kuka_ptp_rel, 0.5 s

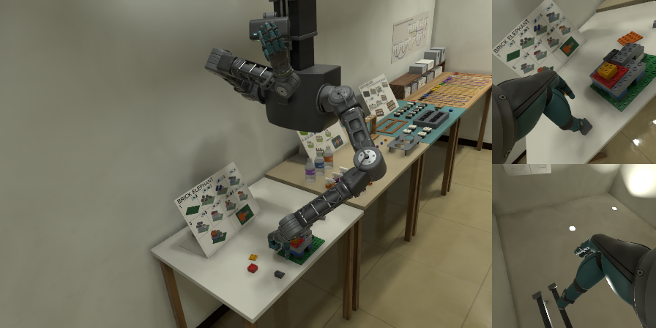R joints 127 -7 -97 93 -25 -96 -31, 396 159 1702, 11 -41 91, 63 73 25, 96, tips 15 -12 123, 21 106 124, 4 106 125, -13 107 122. L joints 54 48 -89 80 112 -55 -91, 450 211 859, -1 1 -100, 25 97 0, 34, tips 15 -13 125, 15 -80 126, 6 -44 74, -10 -40 66. Torso joints 500. Base. Camera 1350 999 1862, -62 -64 -44, -68 73 -11

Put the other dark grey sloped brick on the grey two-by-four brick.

R: PTP_REL {A1 -0.01, A2 -0.03, A3 -0.01, A4 -0.06, A5 -0.02, A6 0.01, A7 0.02}
L: PTP_REL {A1 -4.41, A2 -1.75, A3 1.69, A4 -6.04, A5 1.21, A6 10.74, A7 7.43}
L: GRIP(34.4)
